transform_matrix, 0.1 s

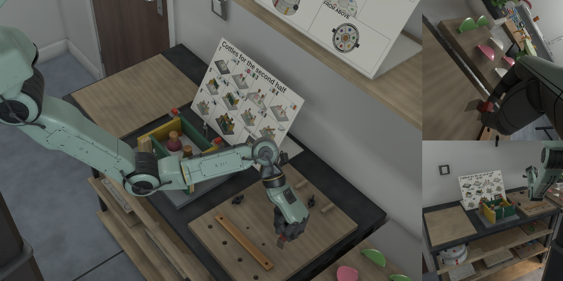R 484 -515 109, -26 -2 -97, -4 -100 3, 7, tips 20 36 149, 21 72 150, 8 53 77, -13 51 68. Camera -315 -942 1434, 51 46 -73, 67 -75 0
matrix: 0.966 -0.036 -0.257 0.484 -0.043 -0.999 -0.021 -0.515 -0.256 0.031 -0.966 0.109; gripper: 0.007; thumb: 0.020 0.036 0.149; index: 0.021 0.072 0.150; middle: 0.008 0.053 0.077; ring: -0.013 0.051 0.068

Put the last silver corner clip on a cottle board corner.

matrix: 0.966 0.047 -0.255 0.485 0.038 -0.998 -0.042 -0.504 -0.256 0.031 -0.966 0.156; gripper: 0.000; thumb: 0.020 0.047 0.145; index: 0.022 0.064 0.147; middle: 0.008 0.054 0.076; ring: -0.013 0.051 0.067
